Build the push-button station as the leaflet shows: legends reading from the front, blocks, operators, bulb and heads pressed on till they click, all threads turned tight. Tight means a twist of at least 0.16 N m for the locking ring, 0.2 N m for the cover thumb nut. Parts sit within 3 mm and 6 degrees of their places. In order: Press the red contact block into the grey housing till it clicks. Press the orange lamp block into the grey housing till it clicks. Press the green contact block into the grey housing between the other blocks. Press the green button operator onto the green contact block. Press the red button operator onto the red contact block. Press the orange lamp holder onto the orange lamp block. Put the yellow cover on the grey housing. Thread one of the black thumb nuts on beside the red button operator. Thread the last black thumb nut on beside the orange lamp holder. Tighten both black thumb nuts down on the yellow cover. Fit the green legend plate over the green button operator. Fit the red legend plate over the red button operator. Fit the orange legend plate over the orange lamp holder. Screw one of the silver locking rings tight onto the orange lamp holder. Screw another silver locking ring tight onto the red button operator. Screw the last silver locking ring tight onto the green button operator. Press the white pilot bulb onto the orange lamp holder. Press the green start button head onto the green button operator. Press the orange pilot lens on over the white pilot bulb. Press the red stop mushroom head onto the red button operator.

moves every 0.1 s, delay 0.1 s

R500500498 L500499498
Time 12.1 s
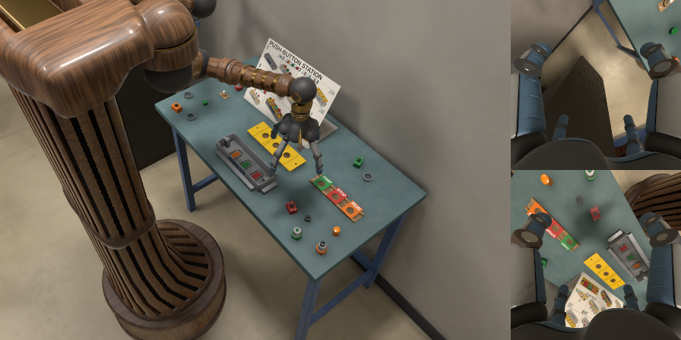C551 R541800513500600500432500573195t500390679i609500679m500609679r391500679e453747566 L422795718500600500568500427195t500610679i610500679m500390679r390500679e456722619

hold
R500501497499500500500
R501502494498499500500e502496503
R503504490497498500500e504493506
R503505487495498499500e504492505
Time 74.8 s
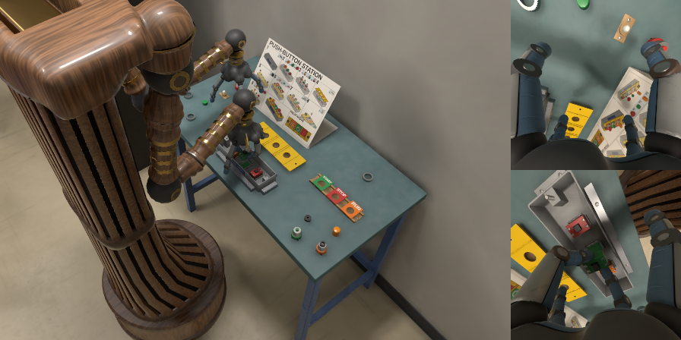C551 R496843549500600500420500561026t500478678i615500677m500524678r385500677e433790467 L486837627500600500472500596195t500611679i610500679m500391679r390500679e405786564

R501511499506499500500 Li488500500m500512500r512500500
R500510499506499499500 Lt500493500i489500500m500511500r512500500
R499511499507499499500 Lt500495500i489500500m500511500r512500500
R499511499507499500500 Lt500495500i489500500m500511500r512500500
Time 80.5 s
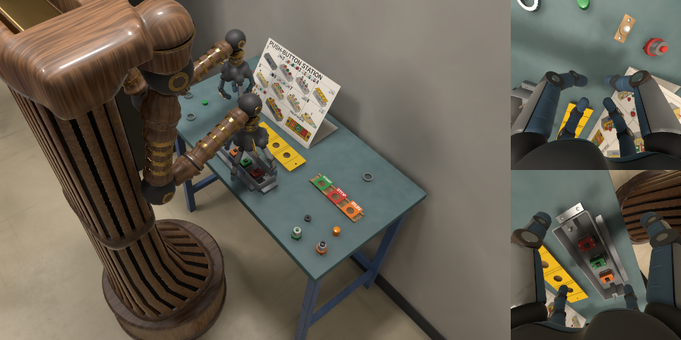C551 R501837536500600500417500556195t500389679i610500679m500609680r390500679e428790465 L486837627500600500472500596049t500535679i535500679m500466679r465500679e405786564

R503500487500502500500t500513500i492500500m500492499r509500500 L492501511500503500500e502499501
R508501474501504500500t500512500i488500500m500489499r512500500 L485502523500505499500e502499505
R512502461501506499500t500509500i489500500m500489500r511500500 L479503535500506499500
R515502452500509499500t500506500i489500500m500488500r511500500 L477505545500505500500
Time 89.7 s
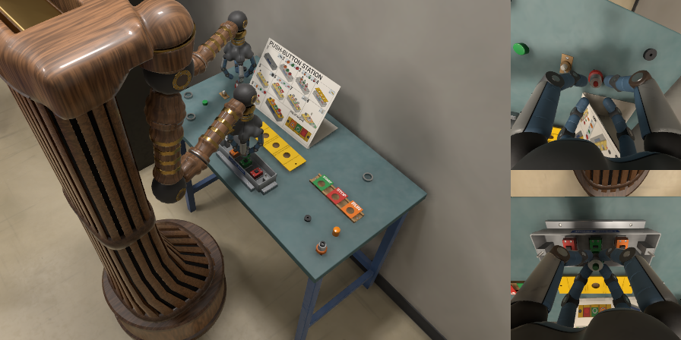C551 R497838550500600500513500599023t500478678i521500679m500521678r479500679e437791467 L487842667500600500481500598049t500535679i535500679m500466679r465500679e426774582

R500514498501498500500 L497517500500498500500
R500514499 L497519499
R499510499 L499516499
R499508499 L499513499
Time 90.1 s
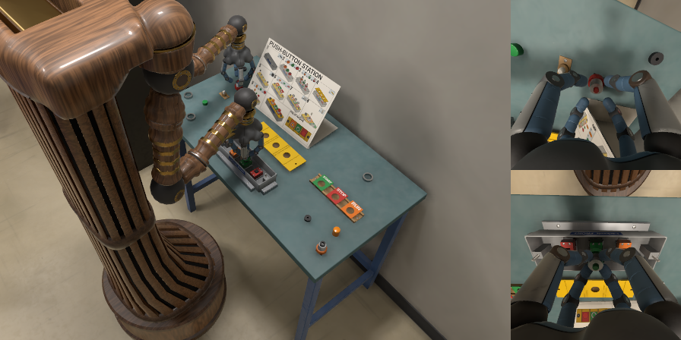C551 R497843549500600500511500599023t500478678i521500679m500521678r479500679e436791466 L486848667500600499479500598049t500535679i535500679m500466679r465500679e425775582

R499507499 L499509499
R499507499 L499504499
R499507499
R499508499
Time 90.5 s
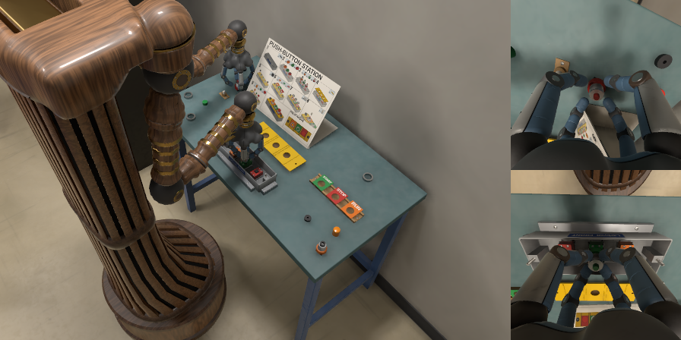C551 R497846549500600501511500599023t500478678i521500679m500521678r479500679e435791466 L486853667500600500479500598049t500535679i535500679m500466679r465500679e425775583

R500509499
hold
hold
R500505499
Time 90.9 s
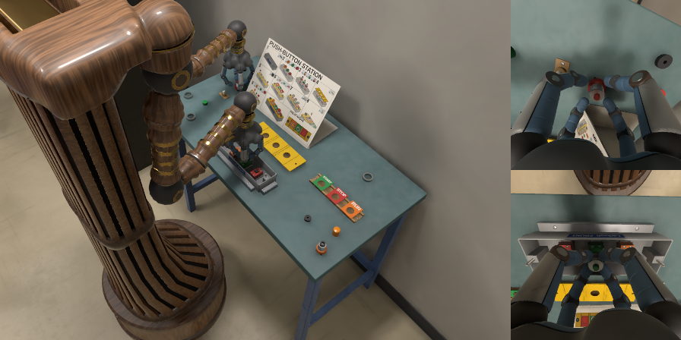C551 R497846549500600501511499599023t500479678i521500679m500521678r479500679e435791466 L486853666500600500479500598049t500535679i535500679m500466679r465500679e425775583

R500502499 L500499500
R500500499
R499499499
hold
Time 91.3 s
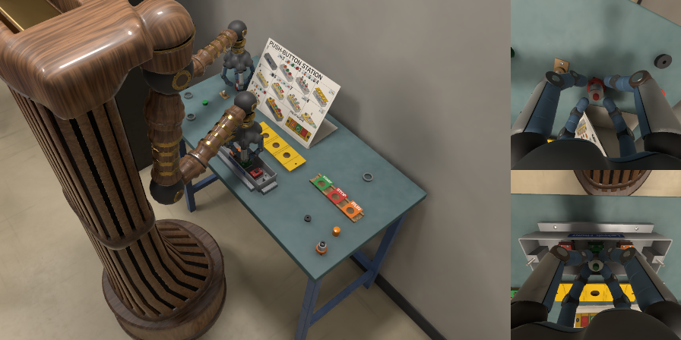C551 R497846549500600500511500599023t500478678i521500679m500521678r479500679e435791466 L486853667500600500479500598049t500535679i535500679m500466679r465500679e425775583

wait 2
R500499499
R500500498 L500499499
hold
Rm500478487
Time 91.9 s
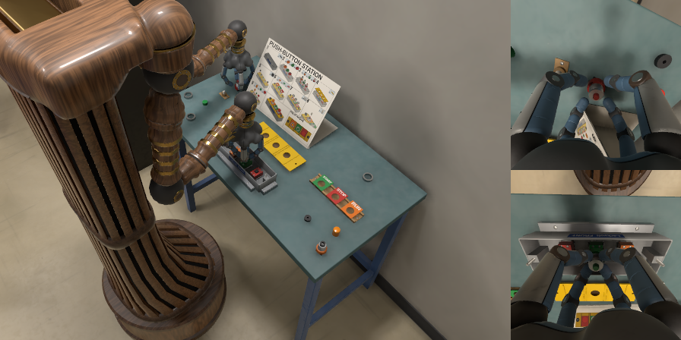C551 R497846549500600500511500599023t500478678i521500679m500521678r479500679e435791466 L486853667500600500479500598049t500535679i535500679m500466679r465500679e425775583

R500500499
hold
Rt500511495i481500490m500483491r519500490 Lt500497500i497500500m500502500r502500500
Rt500504498i493500497m500494497r507500497 Lt500495500i495500500m500505500r505500500
R500500499500501500500t500499500i501500500m500501500r499500500 Lt500495500i495500500
Rt500499500i501500500m500501500r499500500 Lt500495500i495500500m500505500r505500500
R499499499500499500500t500498500i501500500m500501500r498500500 Lt500495500i495500500m500505500r505500500
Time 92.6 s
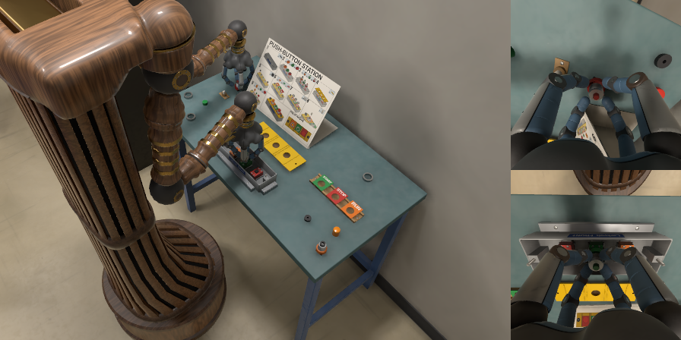C551 R497846549500600500512500599026t500477678i523500680m501523679r478500679e435791466 L486853667500600500479500598040t500530679i530500679m500470679r469500679e425775583

R499494499t500498499i502500499m500502499r498500499 Lt500495500i495500500m500505500r505500500
R500487497t500494499i507500499m500505499r493500499 Lt500495500i495500500m500505500r505500500
R505482487t500489501i512500499m499512500r489500500 Lt500495500i494500500m500505500r505500500
R511482474t500491501i510500500r490500500 Lt500495500i494500500m500505500r505500500
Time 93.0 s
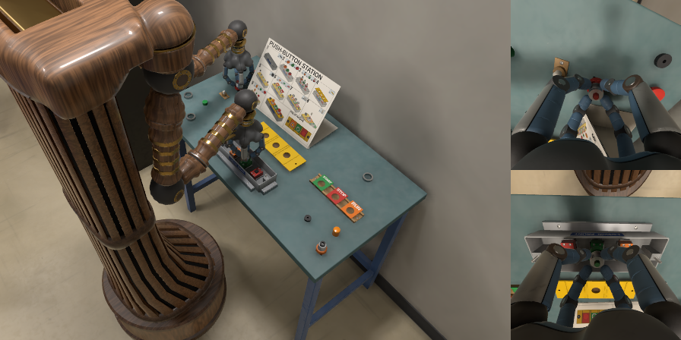C551 R497842548500600500511500599034t500473678i527500679m501526678r474500678e435791466 L487853667500600500479500598029t500524679i525500679m500475679r475500679e425775583

R517489461500499500500i506500500m499507501 Lt500499500i494500500m500502500r505500500
R522495450 L499498498t500496498i495500498m500505498r504500498
R523500446500499500500 L499493499t500490495i487500493m500514493r513500493
R523501446 L500485499t500484491i478500486m500522487r521500487e505498497
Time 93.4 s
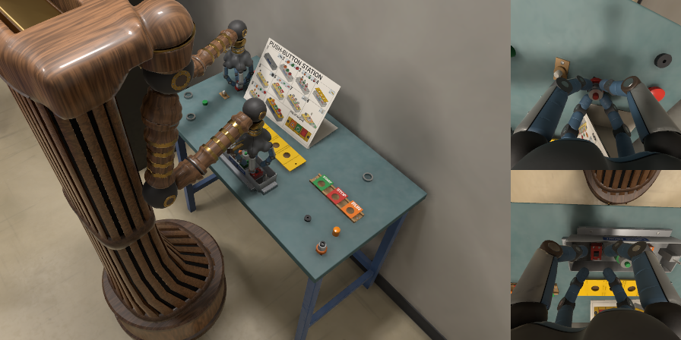C551 R506838529500600501510499600050t500466679i535500679m500535679r466500679e430789462 L486852666500600500479500598026t500522679i522500680m500477680r477500680e424775583

R523501446499499499500e491498497 L500474499501499500500t500483491i476500485m500524486r523500486e506497496
R524502445499498499500e494498500 L500464497500499500500t500484491e505497496
R524502445 L501459485500499500500t500486492i479500488m500521488r520500489e503499491
R523502446499499500500 L504459470500498500500t500484491i477500486m500523486r522500487e499503483
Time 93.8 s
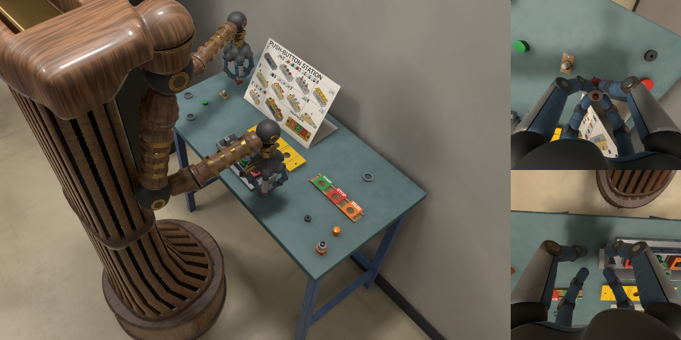C551 R517839505500600501507499600050t500465679i535500679m500535679r465500679e425788459 L487839665500600501478500597023t500521679i521500679m500478679r478500678e426775581

R523502446499499500500 L506471455e494507477
R524501446499499499500 L507486446499499501500
R524501446499498499500 L507496442499498501500m500523487
R523501446 L507500442499498501500
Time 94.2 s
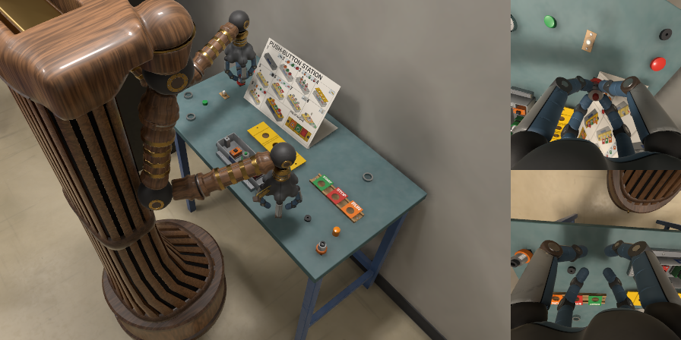C551 R528840481499600501505499600050t500465679i535500679m500535679r465500679e427789460 L490829645500600502475499597023t500521679i521500679m500478678r478500678e421779570

R523501447499499499500 L508501442498498500500e484507478
R523501447 L508501441498498500500e485506479
R523501447499499499500 L507501442499497500500e485506482
R523501448 L507501442
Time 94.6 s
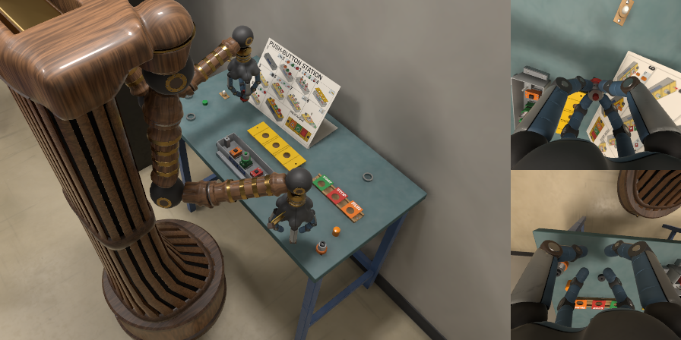C551 R539841457499600502503498600050t500465679i535500679m500535679r465500679e436790463 L494829619500600501472499596023t500521679i521500679m500478678r478500678e412783560

R520501454498499499500 L508501441498498501500
R516500462 L507501441498497501500
R512499472 L507501442499498500500
R507499483 L507501442499498500500e494500484
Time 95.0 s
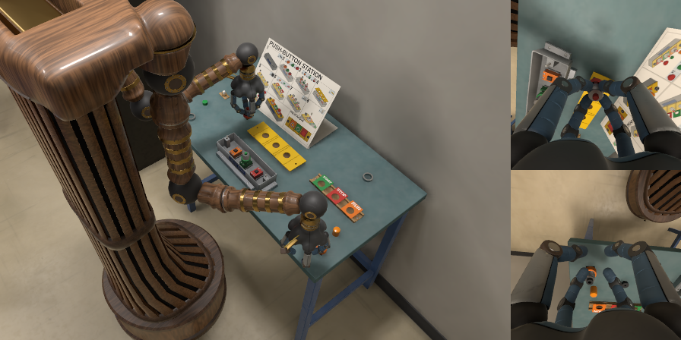C551 R548842438500600502502498600050t500465679i535500679m500535679r465500679e449792468 L498830593500600501468499595023t500521679i521500679m500478678r478500678e406785554

R502499492 L507500442499498500500
R500499499499500500500 L508500441499498500500
L507500442499498500500
R499499501 L508500442499498500500
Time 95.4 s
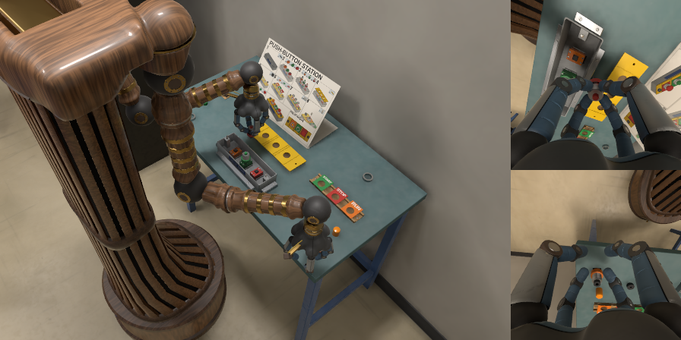C551 R550842434500600501502499600050t500465679i535500679m500535679r465500679e454792469 L502830567500600501465499593023t500521679i521500679m500478678r478500678e403785548

L508502443e505494479
L507503445499499500500e505494478
L505507453499499500500t500485491i477499486r522501487e504495483
L503512464500499500500
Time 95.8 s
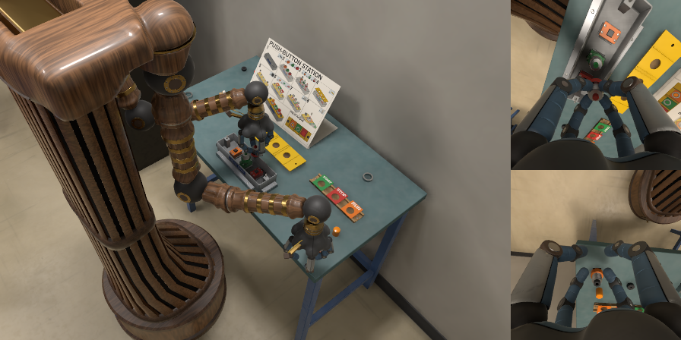C551 R550842434500600500502500600050t500465679i535500679m500535679r465500679e454792469 L506832542500600501462499593023t500521679i521500679m500478678r478500678e404783539

L501514480
L499514495499499499500
L499508502
hold
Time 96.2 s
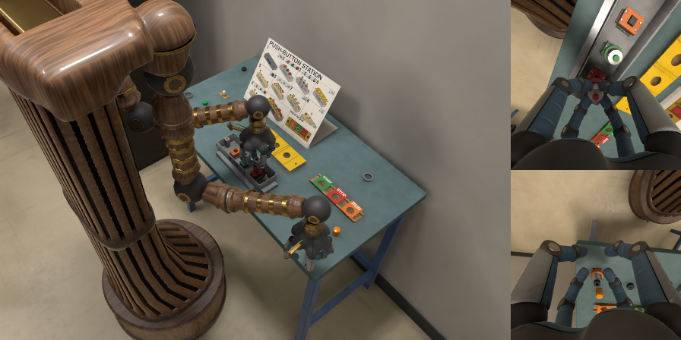C551 R550842434500600500501500600050t500465679i535500679m500535679r465500679e453792469 L507838535500600501461499592023t500521678i521500679m500478678r478500678e404783537

L499499500t500487493i480499488m500519489r518501490
Lt500489495i483499491m500516492r515501492
hold
hold
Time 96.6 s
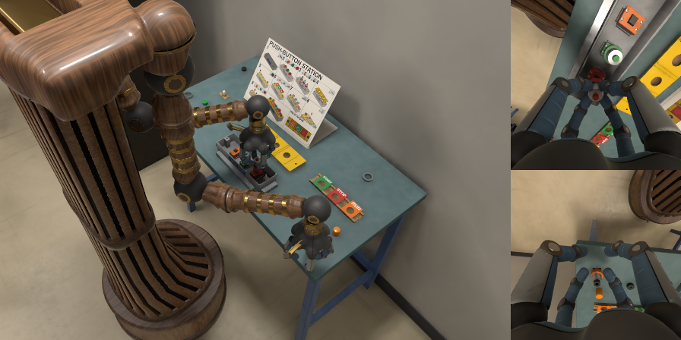C551 R550842434500600500502500600050t500465679i535500679m500535679r465500679e453792469 L508838535500600500461500592024t500521679i521500679m500478679r478500678e404783537

hold
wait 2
R498498501 L498499501
hold
hold
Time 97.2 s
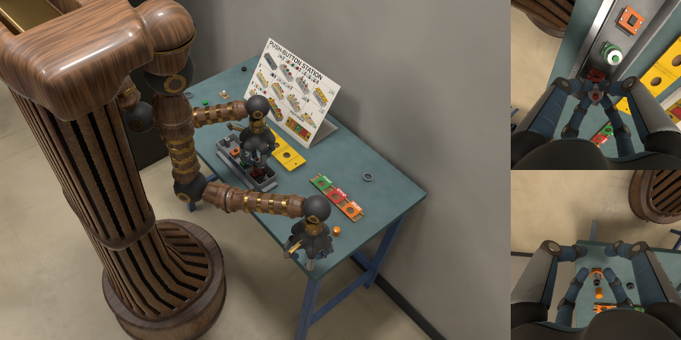C551 R549842435500600500502500600050t500465679i535500679m500535679r465500679e453792469 L508838535500600500461500592024t500521679i521500679m500478679r478500678e404783537

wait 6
R508499509 L498507500
R517499518500501500500 L498514501500499500500
R522499524500502500500 L498514501
R524500526500502499500 L499510500t500487493i481500489m501519490r518501491
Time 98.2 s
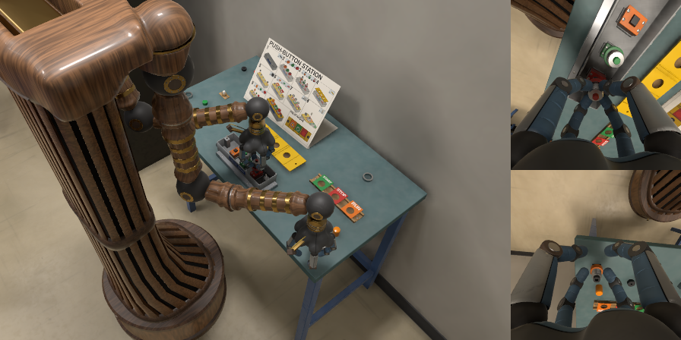C551 R553842438500600500502500600050t500465679i535500679m500535679r465500679e457792471 L507841535500600500460500592024t500521679i521500679m500478679r478500678e404783538

R524504524 L498508500t500489494i483500490m501516491r515501492
R520510521500501500500 L498507500
R512517513 L498507500
R503521506 L498506500i483499491
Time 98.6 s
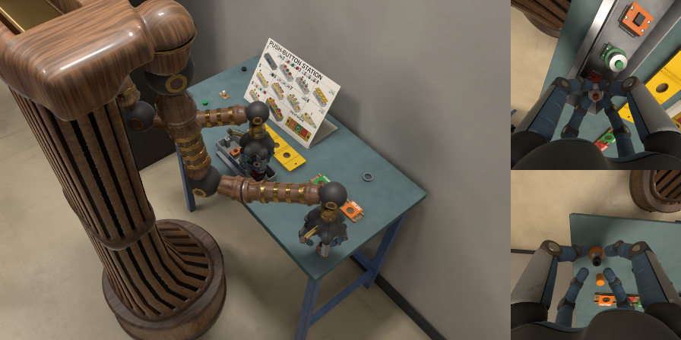C551 R564844449500600500505500600050t500465679i535500679m500535679r465500679e465791475 L507846535500600500460500592024t500521679i521500679m500478678r478500678e403784539

R500518502 L498508500t500487494i481499490m500518491r517501491
R499513500 L498508500t500486492i479499488m500520489r519501489
Lt500484491i477500486m500523487r522500487
R500501500 Li477500487
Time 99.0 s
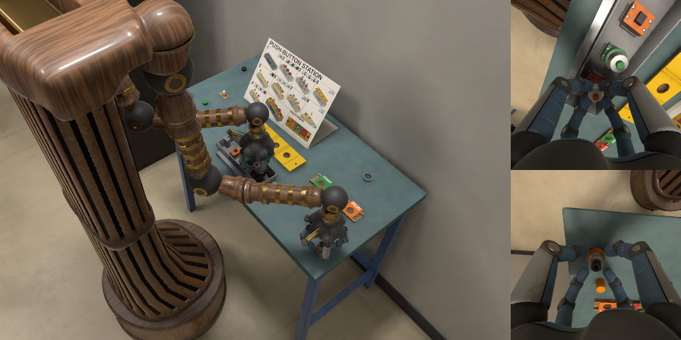C551 R565853451499600500505500600050t500465679i535500679m500535679r465500679e465791475 L507846535500600500460500592023t500521678i521500678m500478678r478500678e403783539

L498504500
R499499500 L498501500
L498499500
L498498500
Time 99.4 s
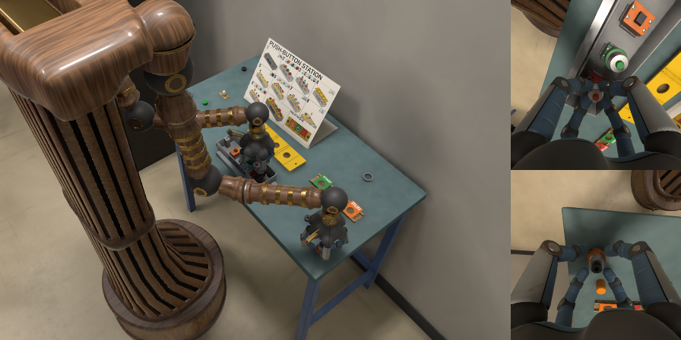C551 R565853451500600500505500600050t500465679i535500679m500535679r465500679e464791475 L507846535500600500460500592023t500521678i521500678m500478678r479500678e403784539

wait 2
Lt500489494i483500491m500516492r515500492
Lt500488494i482500490m500517491r516500491
Lt500487493i480500489m500520490r519500490
Lt500488494i482500491m500518491r517500491
Lt500486493i480500489m500520489r519500490
Lt500489494i483500491m500516491r516500491
Lr516500492
Rt500502500i497500500m500497500r502500500 Lt500491496i487500494m500513494r512500494
R498499500500501500500t500504500i495500500m500495500r505500500 Lt500497499i495500498m500504498r504500498
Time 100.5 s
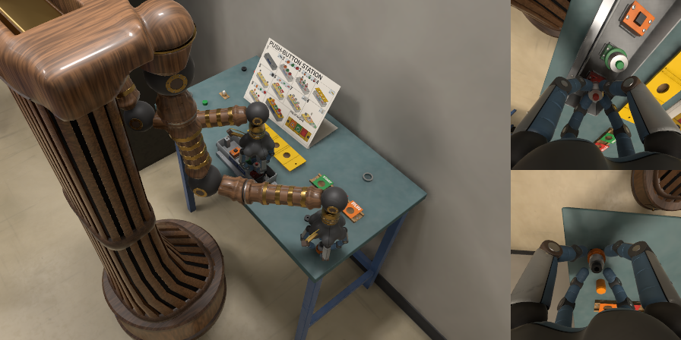C551 R565853451500600500505500600050t500465679i535500679m500535679r465500679e464791475 L507846535500600500460500592024t500521678i522500679m500478678r478500678e403784539

Rt500504500 L498498500500501500500t500501500i501500500m500499500r499500500
R499499500t500504500i495500500m500495500r505500500 Lm500499500r499500500
R499499500500499499500t500504500i495500500m500495500r505500500 L499498500500499500500t500502499i502500499m500499499r499500499
R499499500500500499500t500504500i495500500m500495500r505500500 L499493500t500502499i502500499m500498499r498500499
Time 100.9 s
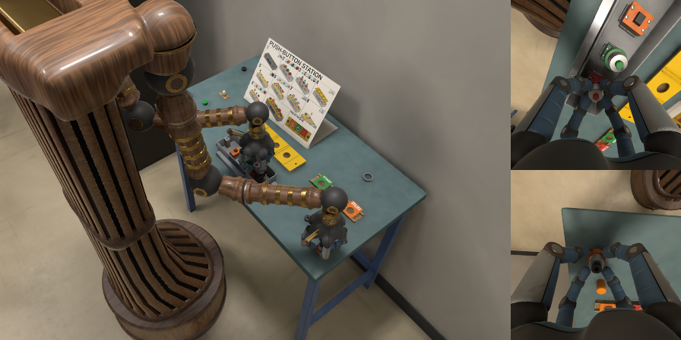C551 R565853451500600500505500600040t500470679i530500679m500530679r471500679e464791475 L507846535500600500461500592028t500523679i523500679m500476679r476500679e403784539

Rt500504500i495500500m500495500r505500500 L498487501t500506500i506500500m500495500r494500500e502498495
Rt500504500i495500500m500495500r505500500 L497483511500502499500t500511500i511500500m500489500r489500500e501499498
R498499500500499500500t500504500i495500500m500495500r505500500 L495482524500504500500t500515501i515500501m500485501r484500501
R498499500500500500500t500504500i495500500m500494500r505500500 L492486539500505500500t500517500i518500500m500482500r482500500
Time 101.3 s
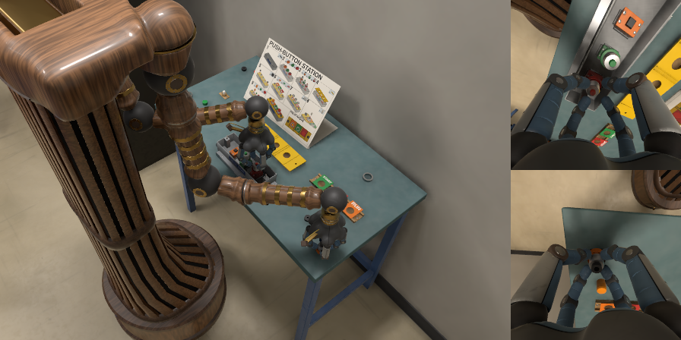C551 R565853450500600500505500600030t500475679i524500679m500525679r476500679e464791475 L507840539500600500462500592043t500531679i531500678m500469678r469500678e403784538

R498498501t500504500i499500499m501499499r501500499 L490492551500507500500t500518500i519500500m500481500r481500500
R499492501t500501500i497500499m501497499r502500499 L490497556500509500500t500518500i519500500m500481500r481500500
R498485501500499500500t500506496i489500494m501488494r511500494 L490499556500510500500t500518500i519500500m500481500r481500500
R495476504t500511493i480500489m500479489r520500490 L490499555500510500500t500518500i519500500m500481500r481500500e502502513
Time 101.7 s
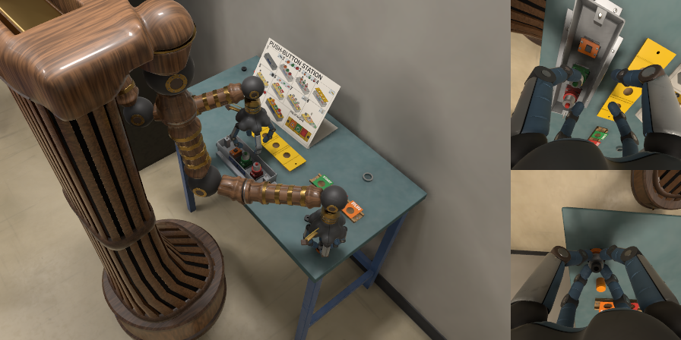C551 R565851451500600500505500600027t500478679i523500680m500524680r477500679e464791475 L503837561500600500473500596087t500554679i553500679m500447679r447500679e401786546

R489471510t500515491i475500485m500475485r525500486 L489499555501510500500t500518500i519500500m500481500r481500500e503501511
R479473523i476501486m500476486r523500487 L489499555501510500500t500518500i519500500m500481500r481500500
R469479535 L489499556501510500500t500518500i519500500m500481500r481500500
R463486542 L489499556501511500500i514500500
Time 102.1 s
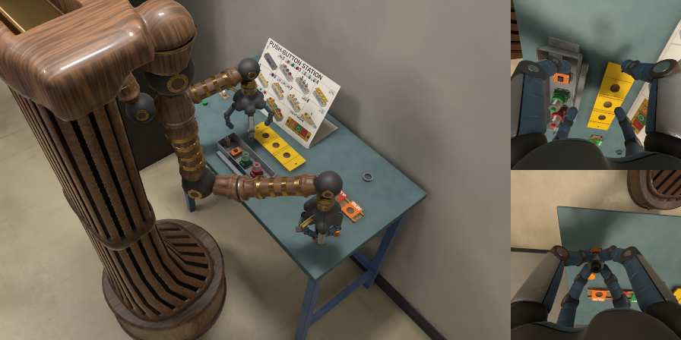C551 R559840458501600500505500600023t500479678i522499678m500521679r479500678e459792473 L499837586500600499489501599133t500577679i575500679m500424679r424500679e401787553

R461491544500501501500 L489498555501510500500
R461494544 L490498555500509500500
R462496544501501501500 L491499554501509500500e515495510
R462497544 L492499548501507499500e514495509
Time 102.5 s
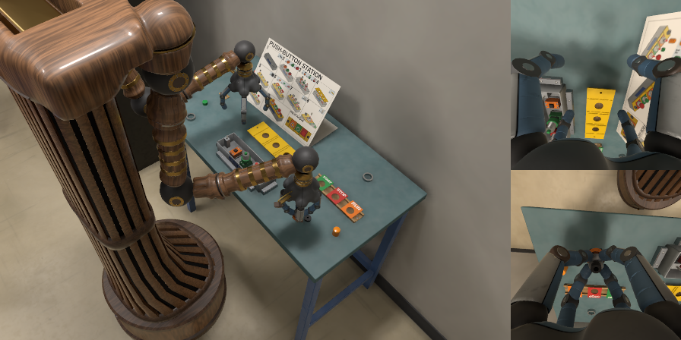C551 R542836477501600499506501600023t500479678i522500678m500521679r479500678e443792465 L494837611500600499505501600152t500586679i586500679m500414679r414500679e405786559

R462497544502502501500 L492499539501505499500e512495509
R461497545 L494499529e509496508
R461497545501501500500 L496499518502501500500
R461496544501502500500 L497499508501501500500
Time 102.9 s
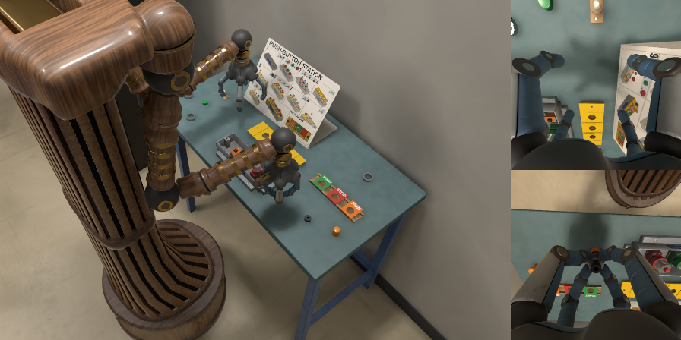C551 R526835497501600499508501600023t500479678i522500678m500521679r479500678e432789459 L492836627500600499512501599152t500586679i586500679m500414679r414500679e411784563

R461496544501502501500
R462497545
R463497545501501501500 L499500500
R463497545
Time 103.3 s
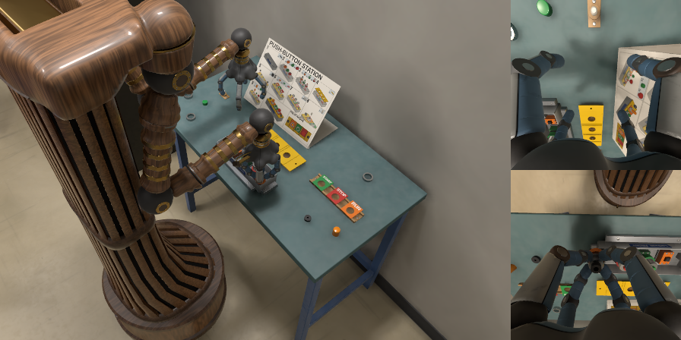C551 R509833516501600499511500599023t500479678i522500678m500521679r479500678e428788455 L492836628500600500513500599152t500586679i586500679m500414679r414500679e411783564

R464497546501501501500
R466498547
R469499549
R474500551
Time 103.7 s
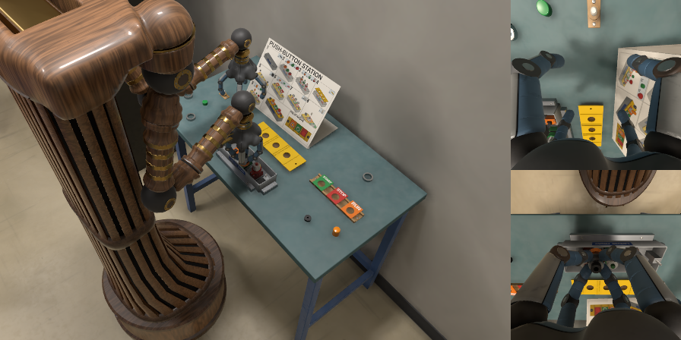C551 R494833537501600500512500599023t500479678i522500678m500521679r479500678e430789457 L492836628500600500513500599152t500586679i586500679m500414679r414500679e411783564

R480502551
R487505546
R493507537
R496509523 L499499499
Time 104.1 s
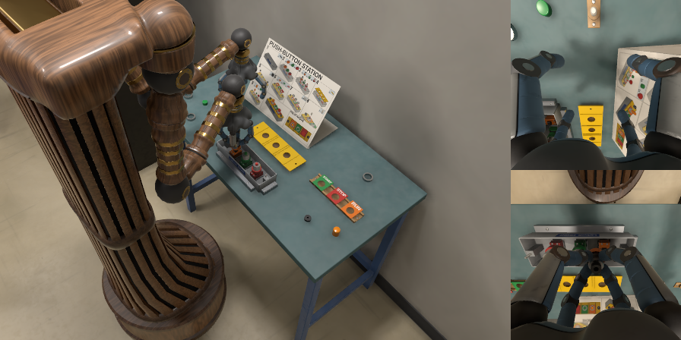C551 R486835558500600499512501599023t500479678i522500678m500521679r479500678e439791468 L492837628500600500513500599152t500586679i586500679m500414679r414500679e411783564

R497509510501500500500
R499506502
hold
hold
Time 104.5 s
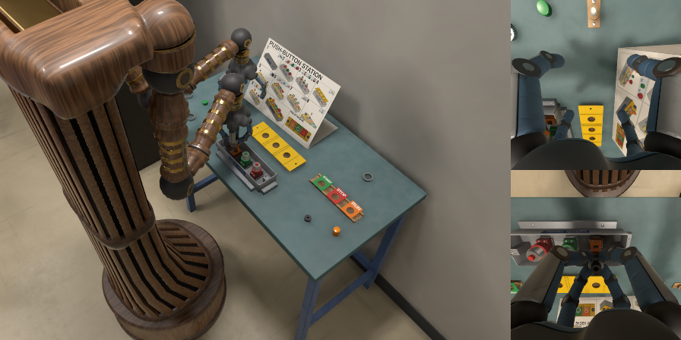C551 R486838563501600500512500599023t500479678i522500678m500521679r479500678e442792471 L492836628500600500513500599152t500586679i586500679m500414679r414500679e411784564

hold
R499499500
hold
hold
hold
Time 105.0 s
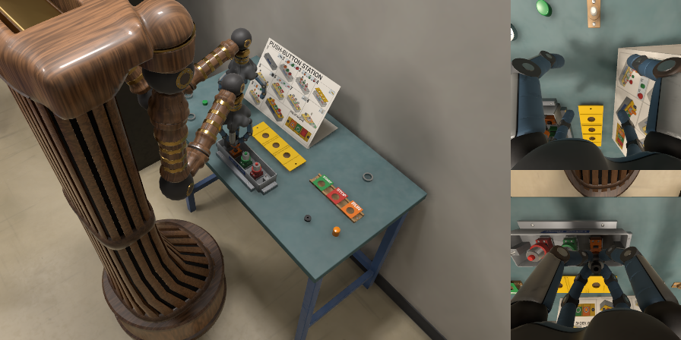C551 R486838563500600500512500599023t500479678i522500678m500521679r479500678e442792471 L492836628500600500513500599152t500586679i586500679m500414679r414500679e411783564

hold
hold
R500500499 L500500499
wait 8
R499507500500499500500
